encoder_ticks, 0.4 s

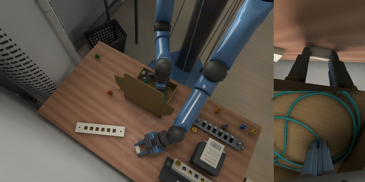R joints -33 17 94 0 -108 -89, 472 37 16, 5 4 -100, -85 -53 -7, 3. L joints 2 45 35 40 -47 -58, 802 140 22, 60 -44 -67, 60 80 0, 37. Torso joints 610. Base. Camera 875 191 944, -32 -25 -92, -60 80 -1
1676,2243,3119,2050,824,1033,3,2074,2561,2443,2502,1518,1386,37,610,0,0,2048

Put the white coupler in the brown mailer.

1676,2241,3116,2049,830,1033,0,2074,2564,2433,2507,1525,1378,31,624,0,0,2048
